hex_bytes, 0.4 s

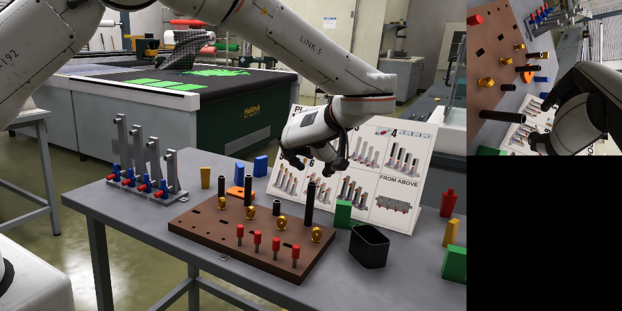R 197 305 794, 35 77 54, -83 0 55, 26, tips 21 33 176, 21 100 178, 9 61 105, -14 57 93, -30 55 84. Base. Camera 462, 1 33 94, 100 -2 0

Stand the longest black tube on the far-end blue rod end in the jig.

8A28088C8800800800DB38018328008007CE7FE800800800800800800800800800800800800
